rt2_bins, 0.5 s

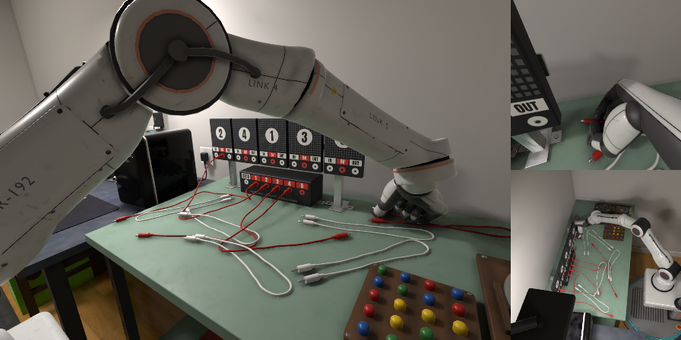R 812 -299 780, 29 48 -83, 86 -51 1, 0, tips 24 51 155, 26 77 157, 9 62 105, -14 57 93, -30 55 84. Base. Camera 125 -385 1097, 77 58 -28, 59 -81 -6

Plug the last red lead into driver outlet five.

0 128 128 128 128 128 128 254 128 128 128 129 128 128 128 128 122 128 129 123 129 129 123 128 128 128
